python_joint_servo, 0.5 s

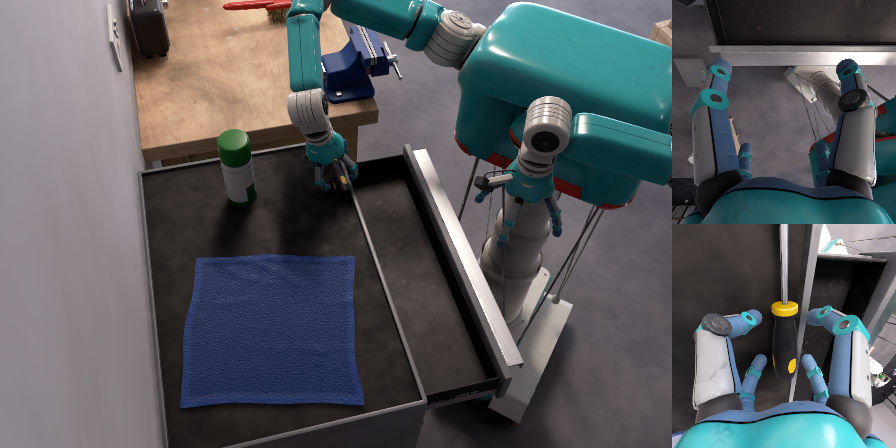R joints 103 92 -112 114 119 -73 -63, 351 -380 982, -20 18 -96, -3 98 19, 66, tips 0 -40 123, 40 0 123, 0 40 123, -40 0 123. L joints 115 36 -75 85 -63 97 -15, 418 35 1170, 0 0 -100, 0 -100 0, 126, tips 0 73 123, 73 0 123, 0 -73 123, -73 0 123. Torso joints 446. Camera 1237 147 2109, -53 -31 -79, -51 86 0
right.servo_j([1.806, 1.610, -1.952, 1.993, 2.075, -1.274, -1.093])
right.gripper.move(0.066)
right.move_thumb(0.000, -0.040, 0.123)
right.move_index(0.040, 0.000, 0.123)
right.move_middle(0.000, 0.040, 0.123)
right.move_ring(-0.040, 0.000, 0.123)
left.servo_j([2.014, 0.627, -1.310, 1.476, -1.096, 1.690, -0.258])
left.gripper.move(0.126)
left.move_thumb(0.000, 0.073, 0.123)
left.move_index(0.073, 0.000, 0.123)
left.move_middle(0.000, -0.073, 0.123)
left.move_ring(-0.073, 0.000, 0.123)
torso.move(0.446)

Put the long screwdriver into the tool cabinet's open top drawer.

right.servo_j([1.798, 1.609, -1.949, 1.995, 2.071, -1.269, -1.091])
